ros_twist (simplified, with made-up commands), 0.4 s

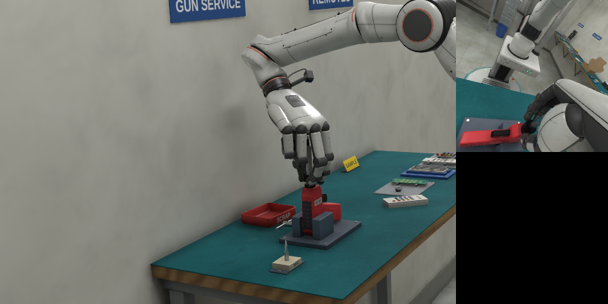R 583 -2 931, 0 0 -100, -92 40 0, 24, tips 21 42 177, 34 88 178, 9 88 178, -14 57 94, -30 55 85. Base. Camera -253 1314 1305, 62 -76 -20, -78 -62 -7

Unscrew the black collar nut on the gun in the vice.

twist: {linear: {x: 0.001, y: 0.002, z: 0.000}, angular: {x: 0.00, y: 0.01, z: 0.61}}
gripper: {position: 0.005}
thumb: {thumb_x: 0.004, thumb_y: 0.058, thumb_z: -0.016}
index: {index_x: -0.005, index_y: -0.021, index_z: -0.007}
middle: {middle_x: 0.000, middle_y: -0.028, middle_z: -0.010}
ring: {ring_x: 0.000, ring_y: 0.000, ring_z: -0.013}
little: {little_x: 0.001, little_y: 0.003, little_z: -0.010}
cmd_vel: {linear: {x: 0.000, y: 0.000}, angular: {z: 0.000}}
